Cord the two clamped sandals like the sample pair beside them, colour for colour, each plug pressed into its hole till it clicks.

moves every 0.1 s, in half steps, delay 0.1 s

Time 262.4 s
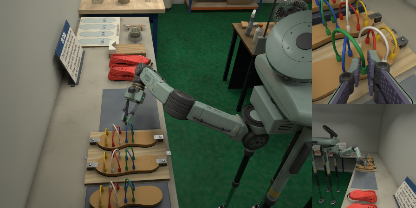C541 R467733484469559425408500539010e521677449

R500520477500500500500
R498514484
R498506492
hold
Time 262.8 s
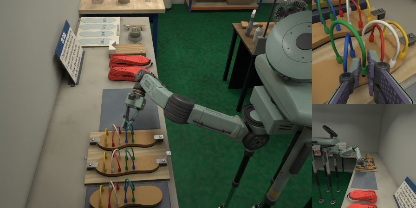C541 R466737480469559425408500539010e521678446

hold
R502504501
R502510501
R500512500
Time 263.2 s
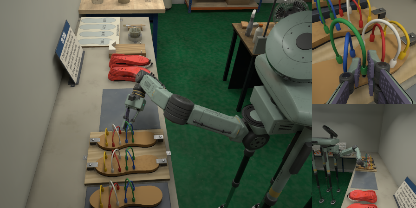C541 R467738480469559425408500539010e521678446

R500510500
R500508500
R500508500
R500508500
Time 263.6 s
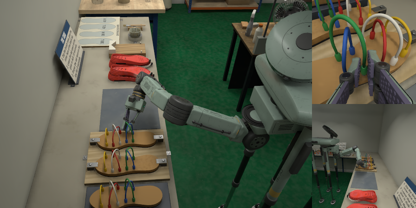C541 R467740480469559425408500539010e520679446

R500508500
R500508500
hold
hold
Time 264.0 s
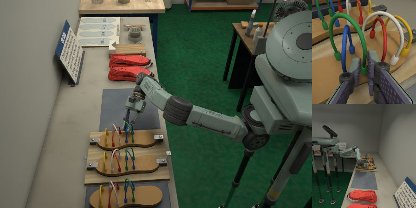C541 R467741480468558425408500539010e520680446

R500508500
R499512498
R499516498
R499520498
R499522498
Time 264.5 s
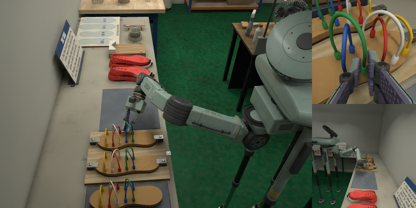C541 R467741480468558425408499539010e520680447

R499524498
R499520498
hold
R499510498
R499504498
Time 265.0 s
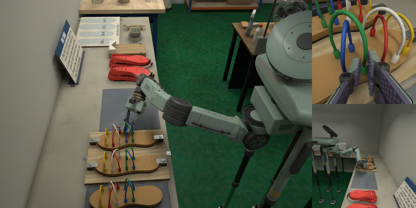C541 R467742480468558425408499539010e520681446

R499500498e504492499
R499498498
hold
hold
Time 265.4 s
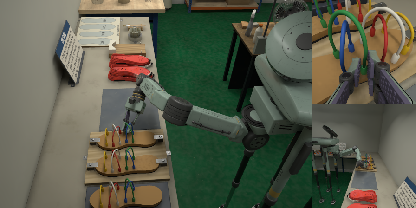C541 R467742480469559426408500539010e520680446

R500498500500500500510
R500498500500500500506
hold
hold
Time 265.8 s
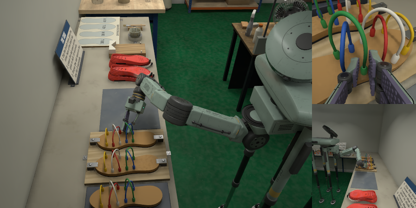C541 R467742480469559426408500539017e520680446

R503498503504500499500
R505492511509500495500
R511482524518500491500
R515470539528504488500
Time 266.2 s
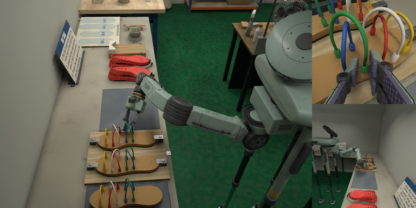C541 R467741482470563429408500539017e521679445

R520460548530510488500
R520452550527512486500
R520452548523518487540e512478490
R515452539520522488540e515476487
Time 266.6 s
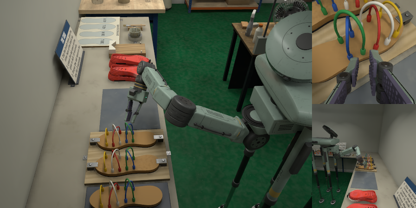C541 R472731493473580446411500546017e523675442

R512452530516524489540e512482484
R509452526516526489540e511486480
R508456523512528490540e510488483
R508458521510528491500e508490485
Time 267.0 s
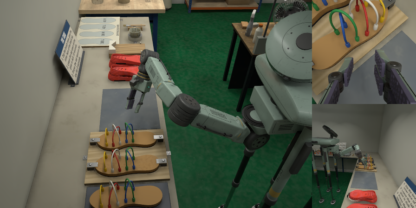C541 R474721499470588462422500562043e526671438

R507464517510522491500e507494488
R505474511507516494500
R502486506503510497500
hold
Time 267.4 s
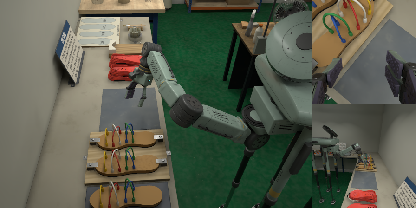C541 R476714502470591472432500574070e527670436

hold
R500502500
hold
hold
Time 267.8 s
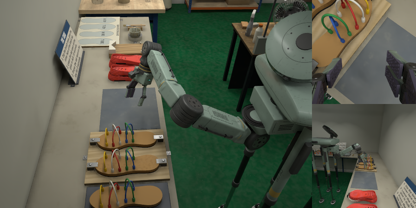C541 R475714503470591473433500574070e527670436

hold
hold
hold
hold
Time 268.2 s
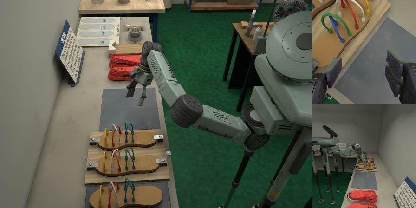C541 R475714503470591472433500574070e527670436

done
